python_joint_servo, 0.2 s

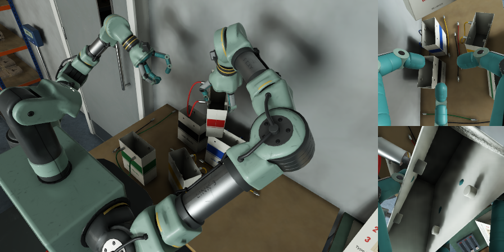R joints 135 27 -107 89 -90 96 -92, 526 -104 1339, 30 15 -94, 51 -86 3, 64, tips 0 -49 147, 27 21 144, -29 23 146. L joints 84 45 -41 100 -105 106 -135, 507 149 1312, 21 -73 -65, -95 -31 3, 47, tips 0 32 133, 27 -16 132, -28 -16 133. Torso joints 452. Base. Camera -44 -407 1801, 59 44 -68, 64 -76 6
right.servo_j([2.362, 0.479, -1.864, 1.556, -1.576, 1.676, -1.603])
right.gripper.move(0.064)
right.move_thumb(0.000, -0.049, 0.147)
right.move_index(0.027, 0.021, 0.144)
right.move_middle(-0.029, 0.023, 0.146)
left.servo_j([1.470, 0.789, -0.719, 1.742, -1.833, 1.844, -2.352])
left.gripper.move(0.047)
left.move_thumb(0.000, 0.032, 0.133)
left.move_index(0.027, -0.016, 0.132)
left.move_middle(-0.028, -0.016, 0.133)
torso.move(0.452)
base.move(0.000, 0.000, 0.000)

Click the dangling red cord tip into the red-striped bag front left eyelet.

right.servo_j([2.420, 0.569, -1.927, 1.600, -1.551, 1.813, -2.074])
right.gripper.move(0.049)
right.move_thumb(0.000, -0.038, 0.145)
right.move_index(0.025, 0.016, 0.143)
right.move_middle(-0.027, 0.016, 0.145)
left.servo_j([1.526, 0.910, -0.858, 2.066, -2.043, 1.918, -2.434])
left.gripper.move(0.031)
left.move_thumb(0.000, 0.025, 0.130)
left.move_index(0.017, -0.010, 0.127)
left.move_middle(-0.017, -0.010, 0.128)
base.move(0.000, 0.000, -0.001)
